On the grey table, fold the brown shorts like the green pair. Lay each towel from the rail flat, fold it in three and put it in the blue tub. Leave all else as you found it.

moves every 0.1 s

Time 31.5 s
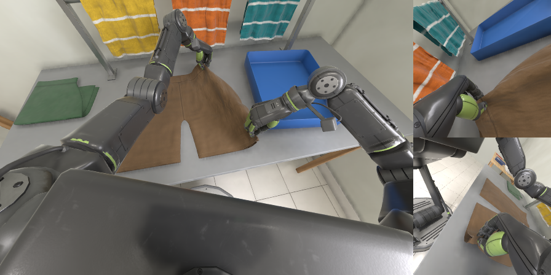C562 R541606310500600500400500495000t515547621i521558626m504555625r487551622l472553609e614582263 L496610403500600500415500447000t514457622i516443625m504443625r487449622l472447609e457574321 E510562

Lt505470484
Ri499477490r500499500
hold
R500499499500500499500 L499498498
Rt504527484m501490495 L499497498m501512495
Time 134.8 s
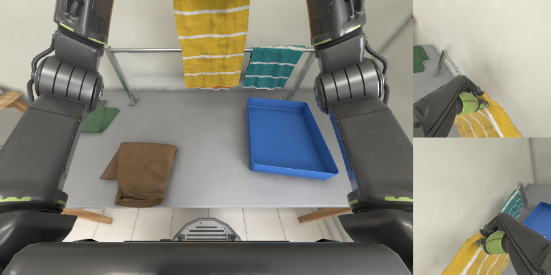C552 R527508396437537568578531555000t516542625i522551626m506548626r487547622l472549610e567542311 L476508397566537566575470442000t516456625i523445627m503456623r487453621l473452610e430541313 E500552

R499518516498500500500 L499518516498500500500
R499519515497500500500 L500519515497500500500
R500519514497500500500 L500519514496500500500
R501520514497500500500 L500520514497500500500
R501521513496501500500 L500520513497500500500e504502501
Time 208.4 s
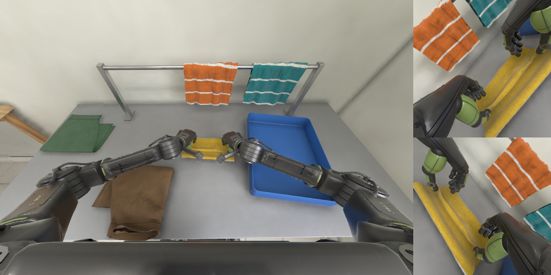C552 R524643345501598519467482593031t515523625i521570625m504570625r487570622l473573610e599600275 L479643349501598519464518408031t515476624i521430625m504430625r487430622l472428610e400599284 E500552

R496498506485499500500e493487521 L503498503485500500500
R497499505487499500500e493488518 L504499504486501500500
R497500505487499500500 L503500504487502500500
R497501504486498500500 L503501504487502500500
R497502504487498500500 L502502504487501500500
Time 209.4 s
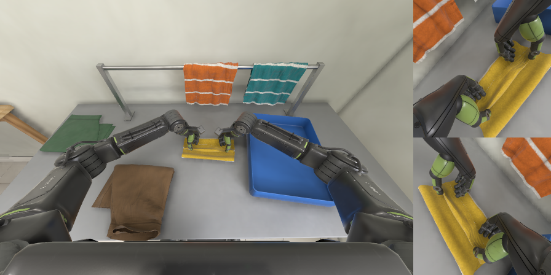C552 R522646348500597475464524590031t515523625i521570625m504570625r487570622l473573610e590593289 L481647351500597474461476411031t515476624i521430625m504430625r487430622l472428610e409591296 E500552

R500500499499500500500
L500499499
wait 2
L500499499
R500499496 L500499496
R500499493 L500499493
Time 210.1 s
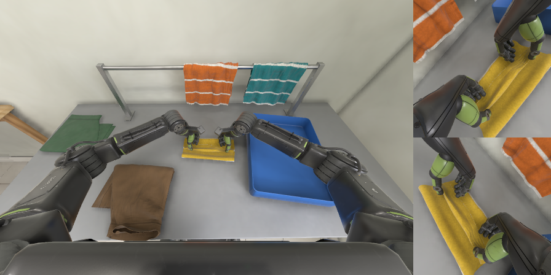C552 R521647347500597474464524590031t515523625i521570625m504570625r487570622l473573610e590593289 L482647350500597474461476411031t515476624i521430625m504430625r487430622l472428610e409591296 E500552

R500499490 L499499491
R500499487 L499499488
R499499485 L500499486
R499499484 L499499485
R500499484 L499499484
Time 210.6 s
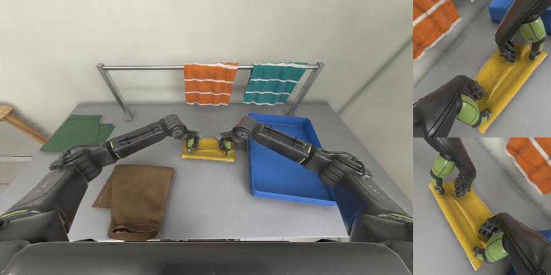C552 R521647341500597474464524590031t515523625i521570625m504570625r487570622l473573610e593594287 L481647344500597475461477411031t515476624i521430625m504430625r487429622l472428610e406592293 E500552

R500499484 L499499484
R499499484 L499499484
R499499484 L499499484
R499498483 L500498484
R499496484 L500497484
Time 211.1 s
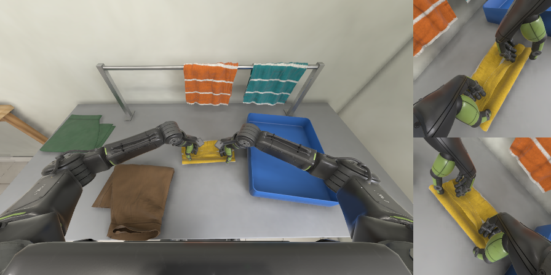C552 R521646332500597474464524590031t515523625i521570625m504570625r487570622l473573610e596595283 L481646336500597475461477411031t515476624i521430625m504430625r487429622l472428610e403594290 E500552

R500495485e506497497 L499495484
R501495486501500500500 L499494486501500500500
R501492487503500500500 L498492488503500500500
R502490488504500500500 L497490488504500500500
R503488491504500500500 L497488490504500500500
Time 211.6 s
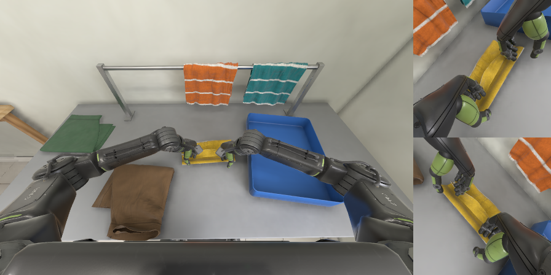C552 R521643325500598478464520591031t515523625i521570625m504570625r487570622l473573610e600595281 L480643329500598478461480410031t515476624i521430625m504430625r487429622l472428610e399594287 E500552

R503487493503500500500 L497487493503500500500
R503489494502500500500 L498489495502500500500
R502492496502500500500 L498492496502500500500
L499495498
R501498499
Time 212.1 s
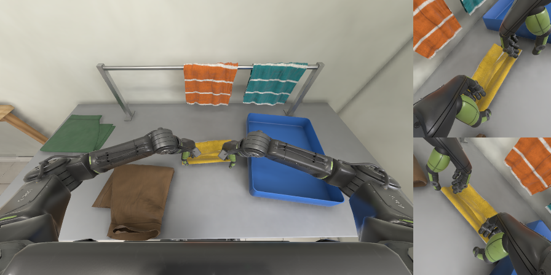C552 R522639323500598483464516592031t515523625i521570625m504570625r487570622l473573610e602593279 L478639327500598483461484409031t515476624i521430625m504430625r487429622l472428610e396593286 E500552

hold
hold
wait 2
R499499500 L500499500
R500499503501500500500 L500499502501500500500
R500499504501501500500 L500499504501499500500
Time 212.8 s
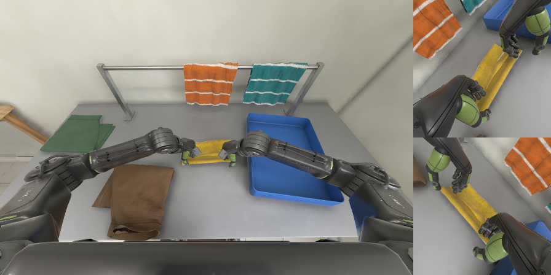C552 R523639324500599483464516592031t515523625i521570625m504570625r487570622l473573610e602593280 L479639327500599483461484409031t515476624i521430625m504430625r487429622l472428610e397592287 E500552

R500499505501501500500 L500499504501499500500e500497503
R500499505502501501500 L501499504502499499500
R500499504 L500500504
R500500504501501500500 L500500503501499500500
R500499505501501500500 L500499503501499500500
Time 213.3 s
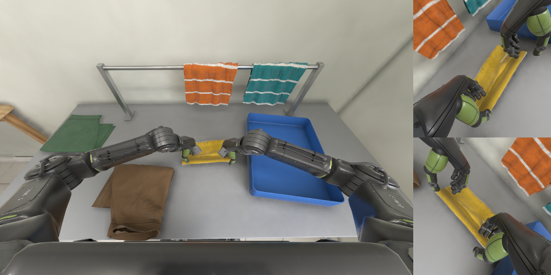C552 R523639327499599485466513593031t515523625i521570625m504570625r487570622l473573610e601593280 L479639330501599485463487408031t515476624i521430625m504430625r487429622l472428610e397592287 E500552

R500499505 L500499504501499500500
R500499504501501501500 L501499504501499499500
R500499504502501501500 L501499504502499499500
R500500504 L501500503502498500500
R500500505501501500500 L501500503
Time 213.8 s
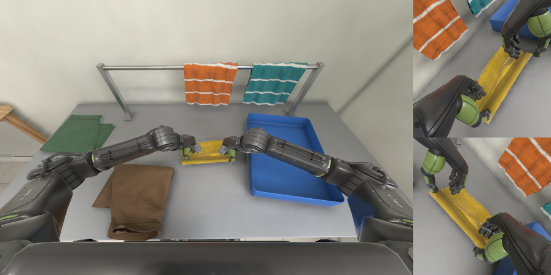C552 R523639330498599487467511594031t515523625i521570625m504570625r487570622l473573610e601594280 L479639333502599488465489407031t515476624i521430625m504430625r487429622l472428610e398592288 E500552

R500499505502501500500 L500500504501499499500
R500499504 L500499504502499499500
R499500504501501501500 L500500503
R499500504501501501500 L501500503501499500500
R500500504502501500500 L500500504501498500500
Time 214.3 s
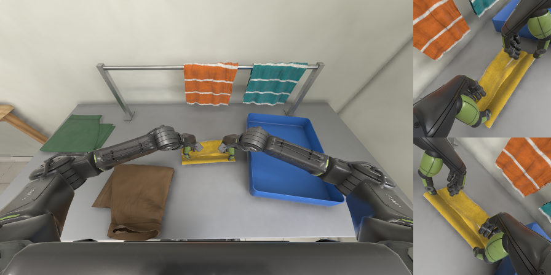C552 R523639333496599489468509594031t515523625i521570625m504570625r487570622l473573610e600594280 L480639335503599490467491406031t515476624i521430625m504430625r487429622l472428610e398593288 E500552

R501500505502501500500 L500499504502498499500
R500500504501501501500 L500499504
R500500504501501501500 L500500504501499500500
R500500504502501500500 L501500504502499500500
R500500505502501500500 L501500503502499499500
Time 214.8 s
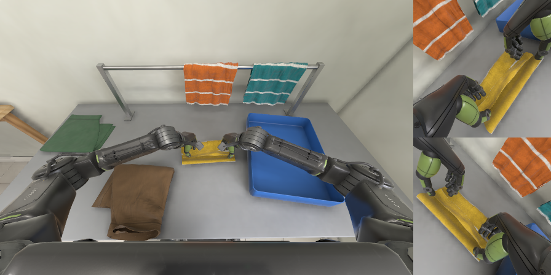C552 R523640336496600493470506595031t515523625i521570625m504570625r487570622l473573610e600595280 L480640338504600493469494405031t515476624i521430625m504430625r487429622l472428610e399594288 E500552

R500500505501501501500 L500500503501499499500
R500500504501501501500 L500500504501498499500
R500500504502501501500 L501500504502498499500
R500500504502501500500 L500500503502499500500
R500500504502501500500 L500500503502499500500
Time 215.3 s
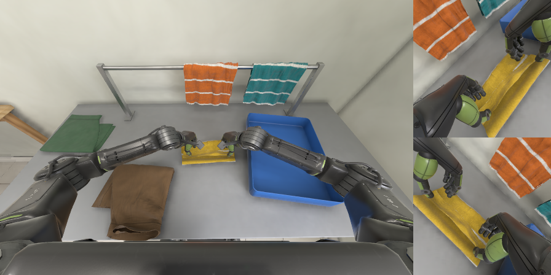C552 R523640339494600495472503596031t515523625i521570625m504570625r487570622l473573610e599595280 L480640340506600495472497404031t515476624i521430625m504430625r487429622l472428610e400594288 E500552

R500500504502501501500 L500501503502498499500
R500501504502501501500 L501501503
R500502504501501500500 L501501503501499500500
R500502504 L500502503
R500502504 L500503503
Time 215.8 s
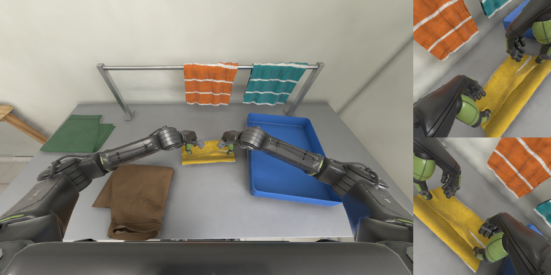C552 R523641342494600497473501596031t515523625i521570625m504570625r487570622l473573610e599596280 L481641343507600498474499404031t515476624i521430625m504430625r487429622l472428610e401595288 E500552

R500502504 L500503503
R500502504501501500500 L500502503
R500502503 L501502503501500500500
R500503502 L501503502
R500504502e500498502 L500504501
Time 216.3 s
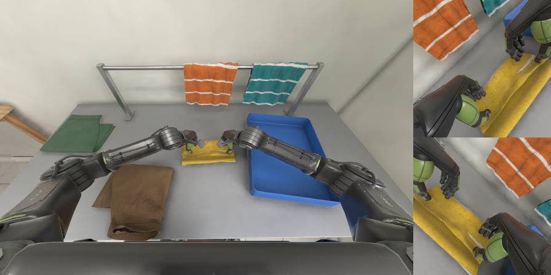C552 R523643345494600498474500597031t515523625i521570625m504570625r487570622l473573610e598597281 L481643345506600498474500404031t515476624i521430625m504430625r487429622l472428610e402596288 E500552

R500504502 L500503502
R501504502 L500503502
R500504502 L500504501
R500503502 L500504501
R500503501 L500504501
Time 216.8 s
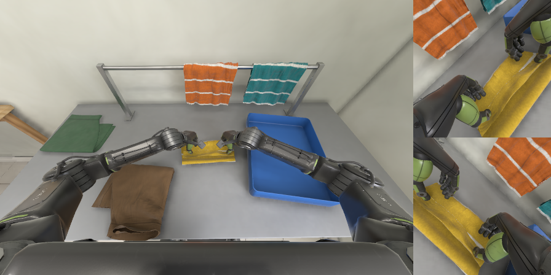C552 R523646346494600498474500597031t515523625i521570625m504570625r487570622l473573610e597597281 L481646346506600498474500404031t515476624i521430625m504430625r487429622l472428610e403597288 E500552

R500504501 L500504501
R500503501 L500503501
R500501500
hold
hold
L500499499
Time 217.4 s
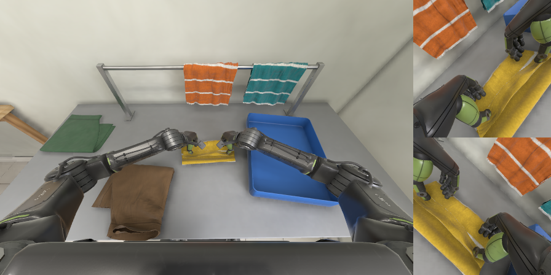C552 R523648347494600498474500597031t515523625i521570625m504570625r487570622l473573610e597597281 L481648347506600498474500404031t515476624i521430625m504430625r487429622l472428610e403598288 E500552

L500500499
R500500499
R500501499 L500500499
L500500499
R500500499 L500500499
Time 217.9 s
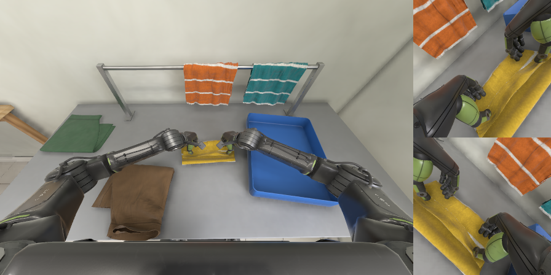C552 R523648347494600498474500597031t515523625i521570625m504570625r487570622l473573610e597597281 L481648347506600498474500404031t515476624i521430625m504430625r487429622l472428610e403598287 E500552

R500500499t500500499 L500500499
L500500499
R500500500 L500500499
L500500499
hold
Rt500502500m500499500r500495500l500494500
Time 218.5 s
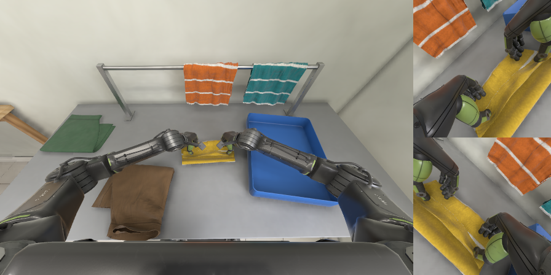C552 R523649347494600498474500597031t515523624i521570625m504570625r487570622l473573610e596597281 L481649347506600498474500404031t515476624i521430625m504430625r487429622l472428610e403598287 E500552

Rt501506499i500498499m500498499
Rt501508498i500496499m500497499 Lt500503500i500497500m500497500r500498500l500497500
R500499498t500504499i500498500m500499500r500500499l500501500 L500499499
R500499497t500495501i500504501m500504501r500506500l500506500 L499500497t500504500i500496500m500496500r500496500l500495500
R501500496t499489502i500507501m500507501r500509500l500509500 L499500496
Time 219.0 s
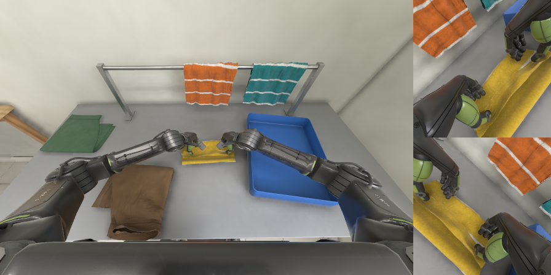C552 R523649346494600498474500597025t515529623i521568625m504569625r487567621l473569610e597598281 L481649346507600498474500404037t515479624i521427625m504427625r487427622l472425610e403598287 E500552

R501500496l500508500 L499500496t500505500i500496500m500496500r500495500l501495499
R500500496t500492501i500506501m500506500r500507500l500507500 L499500497
R500500497t500496500i500504500m500503500r500504500 L499501497t500505500i500495500m500496500r500495500l500496500
R501500497t500495500i500505500m500505500r500505500l500505500 L499501497m500496500l500497500
R501500496t500497500i500503500r500502500l500502499 L499500496t500505500i500496500m500494500r500496500l500496500
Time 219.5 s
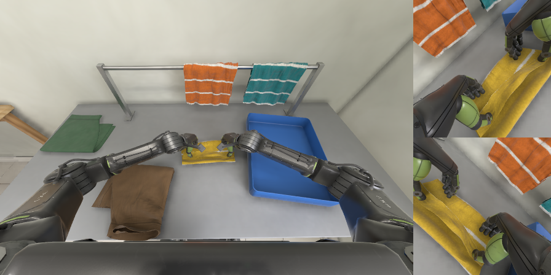C552 R524649345494600498474500597044t515517624i521577625m504576625r487578622l473580610e597598280 L481649345507600499474500404048t515484624i521421625m504422625r487421622l472418609e402599286 E500552

R500500496t500493500i500505500m500508500r500505500l500504499 L499500496t500505500i500497500m500494500r500497500
R500501497i500503500r500503500l500503500 L499501496t500507500i500496500m501493500r500496500l500496500
R501501497t501491500i500505500m500509500r500505500l500505500 L500500496t500506501i500496501m501493501r500496500l500498500
R501500496t501492500m500508500r500504500l500504500 L500500497t500507500i500496500m500492501r500496500l500497500
R501500496t500491500i500505500m500510500r500505500l500504500 L500500497t500503500i500497500m500492501r500497500l501499501
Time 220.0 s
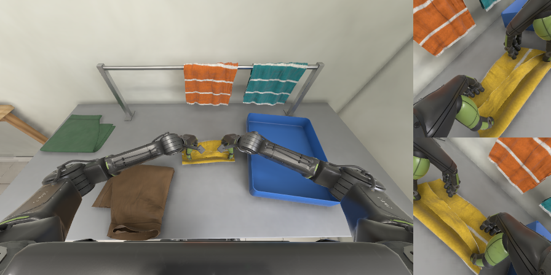C552 R524649344494600499474500597061t515508625i521584626m504585625r487584622l472586609e598598279 L480649344507600499474500403064t515493625i521415626m505414625r487415622l472414609e402599286 E500552

R501500497i500505500m500510500r500505500l500505499 L499500497t500503500i500496500m500491501r500495500l500497500
R501500497t500497500m500509500r500504500 L499501497
R501500497t500498500i500505500m500509500r500505500l500503499 L499501497t500503500i500495500m500492500r500495500l500495498
R501500497t500499500l500503499 L499500496m499494500
R501500497t500497500i500505500m500506500r500505500l500504499 L499500496t500504500i500495500m499493500r500496500l499493497
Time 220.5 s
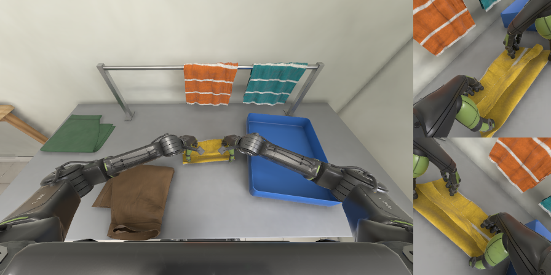C552 R525649342494600499474500597077t515502624i521591626m504597624r487592622l472592608e599598278 L480649342507600499474501404075t515497624i521409625m504404625r487408622l473410609e401599285 E500552

R500500497 L499500497l499494498
R500500497t500496500i500504500m500504501r500504500l500504498 L499500497t500506500i500496500m500494500r500495500l499493497
R501500497r500503500 L499500497
R501500496t500496500i500505500m500504501r500505500l500504498 L499500497t500505500i500495500m500495500r500495500l500495498
R500500496i500503500r500503500l500502499 L499500497
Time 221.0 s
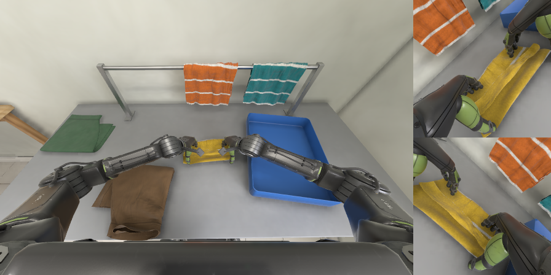C552 R525649341494600499474499597088t515497624i521597626m504602625r487598622l472598605e600598277 L480649341507600499474501404088t515504624i521403626m504398625r487402622l473405607e400599284 E500552

R500500497m500501500 L499500497
Rm500499500 Lm499500500
R500500498m500498500l500501500 Lt500497500i499501500r500504500l500502501
Rm500497500 Lt500492502i499504501m500503501
Rm500496500 Lt500488502i500506501m500504501
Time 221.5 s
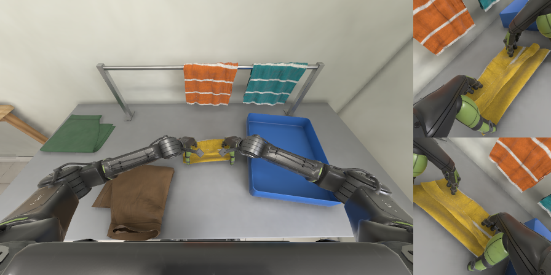C552 R525649340494600499474500597091t515495624i521599626m504603625r487599622l472600605e600598277 L479650340507600499474501404088t515502625i521402626m504396625r487403622l473403606e400599284 E500552

R500500499m500496501 Li500505501
Rm500496501 Lt500493500m500504500
Rm500496501
Rm500495501 Lt500499500
Rm500496500 Lt500502499r500502500l500501501
Ri500501500m500498500r500499500l500499501 L500500498t500503499i500500499m500502500
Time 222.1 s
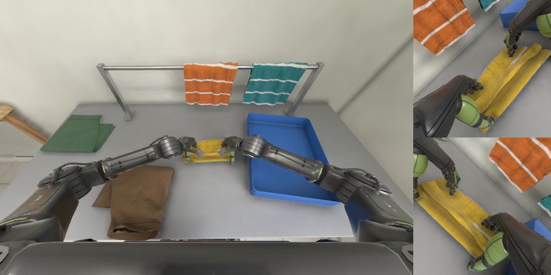C552 R525649340494600499474499597089t515495624i521599626m504599625r487599622l472600605e600598277 L479649340506600499474501404075t515493626i521407627m504399625r487405622l473404607e400599284 E500552

R500499499i500500499r501500500l500499500 L500499498t500505499i500499499r500501500
R500498499i500500499r500498500l500499501 L500497499t500507499i500497499m500502500r500498500l500498499
R500496499t500505501i500498500m500498500r500495500l500497502 L500495500500499500500t500509499i500495499r500496500l500497499
R500493499501500500500t500501500m500499500r500498500l500499501 L500493500m500502500
R500492500m500499500r500501500l501500500 L500492500501500500500i500498500
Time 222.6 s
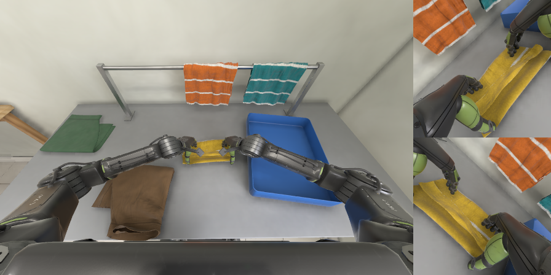C552 R525648340494600499474499597085t515497625i521598625m504598625r487595622l472596607e600598277 L479648340506600499475500403086t515503624i521403625m504401625r487402622l472402606e400599284 E500552

R500492500r500501500l500501500 L499492500t500501500i500501500m500502500
R499493500501499500500t500504500i500497500m500498500r500496500l500497501 L500493500501500500500i500501500
R499494500t500501500i500499500m500499500r500500499l499500500 L500494500t500499500r500501500
R500495500501500500500t500504500i500498500m500498500r500501500l500501499 L500495500501500500500
R500497501t500499500i500501500m500499500l500501500 L500497501i500501500m500501500l500501500
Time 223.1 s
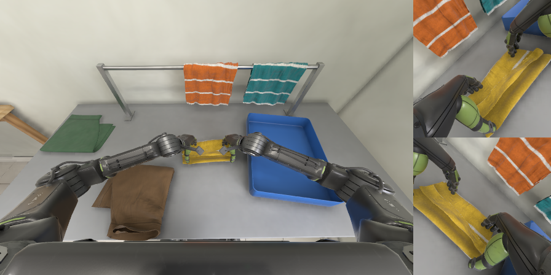C552 R525645340494600500474498596082t515499625i521595626m504597625r487596621l472596606e601597277 L479645340506600500474502403085t515503624i521403625m504403625r487403622l472402606e399598284 E500552

R499498501 L500498501r500501500
R499498501t500503500i500496500m500496500r500495500l500497502 L500498502t500495500i500505500m500505500r500504500l500502501
R499498502t500505500i500497500m500498500 L500498503t500494501i500503501m500502501r500505500l500503502
R499498503t500502500m500497500r500497500 L501498503t500497500i500503500m500504500r500502500l500507503
R499498504t500503500i500496500m500495500r500495500l500498501 L501499504t500496500i500504500m500505500r500504500l500502501
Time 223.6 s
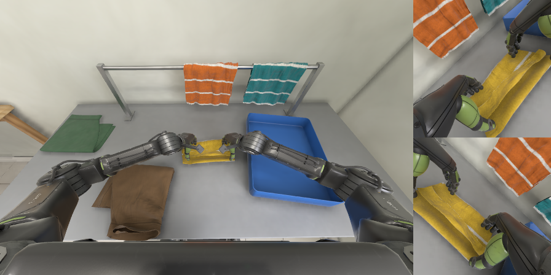C552 R525645342494600501474498596075t515502625i521593626m504593625r487592622l472594608e600597278 L479644342506600500474502403076t515498625i521407626m504407625r487407622l472407608e400598285 E500552

R499499505t500508500i500491500m500490500r500495500l501492502 L500499505t500493500i500507500m500509500r500509500l500505502
R498499505t500504500i500499500m500499500l501496501 L500499505t500497500i500501500m500501500r500506500
R498499505t500501500i500498500m500497500r500497500l500496501 L500498505t500491500i500504500m500502500r500505500l500506501
R498498506t500508500i500496500m500495500r500495500l500495500 L500498506t500494500i500508500m500505500r500505500
R498498506t500510500i500489500m500490500r500490500l500490500 L501499507t500491500i500511500m500510500r500509500l500507500
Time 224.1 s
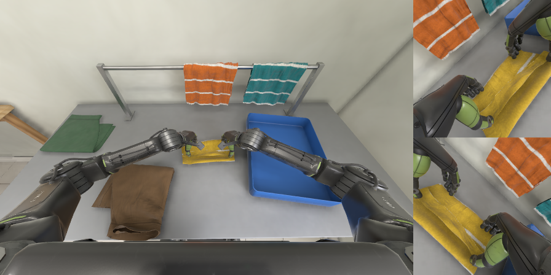C552 R524644345494600500474498596063t515508625i521586626m504586625r488586622l473586609e598597280 L480644346506600500474502403059t515489625i521415626m504414625r487416622l473414610e401597286 E500552

R499499506t500510500i500489500m500489500r500489500l500491500 L501499507t500492500i500511500m500512500r500505500l500509500
R499499506t500509500i500488500m500492500r500492500l500493500 L501499506t500496500i500501500m500501500r500504500l500505500
R499499505t500501500i500499500m500499500r500495500 L500499505t500499500i500504500m500503500r500504500
R499499503t500509498i500495499m500497499r500495500l500495500 L500499503t500497500i500506500m500505500r500505500l500503500
Rt500504500i500496500m500495500 L500499501t500496500i500506500m500505500r500506500
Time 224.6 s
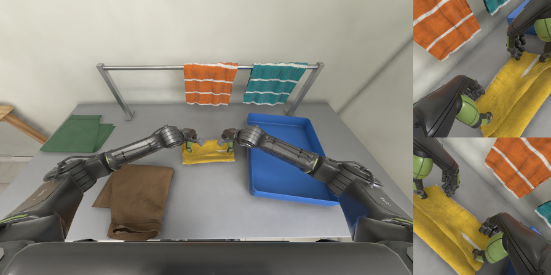C552 R524644348494600500474498596040t515520625i521574626m504576625r488573622l473575609e597597281 L480644349506600500474502403042t515482625i521426626m504424625r487424622l472422610e403597288 E500552

Rt500504500m500495500 Lt500495500i500504500m500505500r500505500l500504500
Rt500499500i500499500m500501500r500499500 Lt500496499i500504499m500502500l500504500
Rt501509498i500495499m500498500 Lt501488497i500507498m500504499
Rt500501500i500500499m500499500 Lt500497499i500502499m500501499
R500500499t500499500i500501500 L500500499t500494499i500502500m500502500
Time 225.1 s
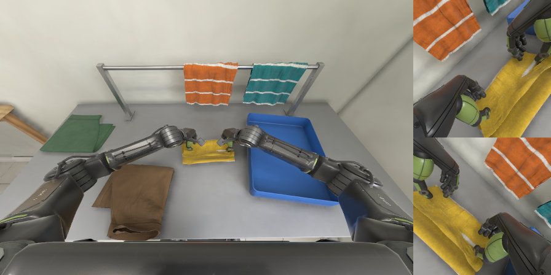C552 R523644349494600501474498596026t516528623i521568625m504571625r488571622l472572609e597597282 L480644349506600500474502403025t516472623i521434624m504430625r487429622l472427610e403597288 E500552

R500502499t499496501 L500502499t499505501i500496501m500500501
R500504499 L500504499
R499505499 L500504499
R500505499 L500504499
R500505499 L500505499
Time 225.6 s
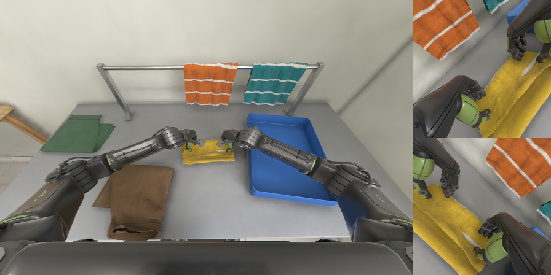C552 R523647348494600500474498596031t515524624i521570625m504570625r488571622l472572609e596598281 L480647349506600500474502403031t515476624i521430625m504430626r487429622l472427610e403598287 E500552

R500504499 L500505499
R500504499 L500504499
R500503499 L500504499
R500502499 L500503499
R500501499
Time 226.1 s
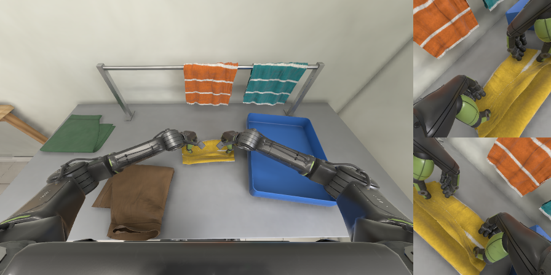C552 R523649349494600501474498596031t515524624i521570625m504570625r488571622l472572609e596599281 L480649349506600501474502403031t515476624i521430625m504430626r487429622l472427610e404599287 E500552

hold
Lt501500501
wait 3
R500501500 L500501499
Rt500499500 Lm500500499
R500501499
hold
R500502499
Lm500500501
Rt501501500m500499500 Lt501501500
R500501499
hold
Rm500500501
Lt501500500
hold
hold
Rt500501500m499500500
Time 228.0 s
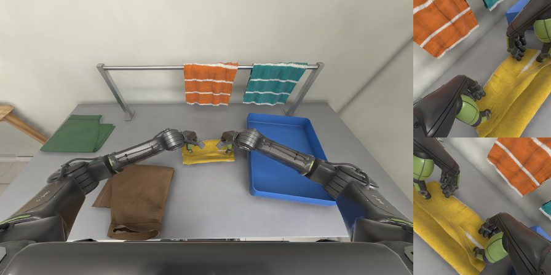C552 R523649349494600501474498596031t515523624i521570625m504570626r488571622l472572609e596599281 L480649350506600500474502403031t515476624i521430625m504430625r487429622l472427610e404599287 E500552

L500501499499500500500
Rt500499500i500502500m499503500r500502500l500502500 Lt501503499i500497500m500496499r500498500l500498500
R501501497499500500500t500498500m500504500 L499501498499500501500t501504499
R501501496t501495500i500504500m500507500r500504500l500504500 L499500496t501507500i500496500m499493500r500496500l500496500
R501501496t501494500 L499500496i500497500
